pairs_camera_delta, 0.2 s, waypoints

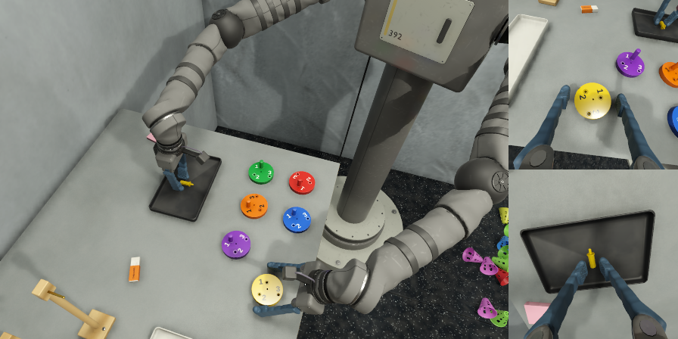R -213 32 1039, -2 59 81, -26 78 -57, 25. L 33 281 852, -65 26 71, 31 -77 56, 94. Camera 873, -1 -59 -80

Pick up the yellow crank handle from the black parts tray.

R: position x=+0 y=+2 z=+2 grip=-10 | L: position x=+0 y=+1 z=+1 rotation rx=+0.0 ry=+0.0 rz=-0.1 grip=-10
